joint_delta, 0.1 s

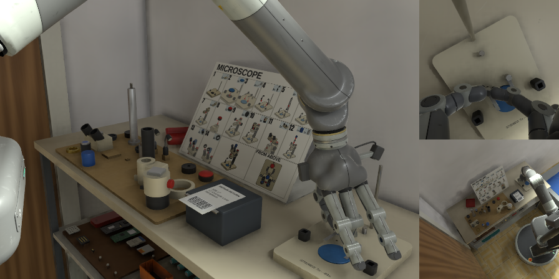R joints -24 52 -26 90 11 40 80, 706 23 40, 16 -12 -98, -16 -98 10, 4, tips 0 -16 158, 30 126 156, 0 12 160, -30 122 160. Torso joints 730. Base. Camera 225 -547 473, 33 88 -34, 94 -35 1

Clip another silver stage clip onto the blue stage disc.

R516492517512515476487496t500512493i500501500m500481489r500501500
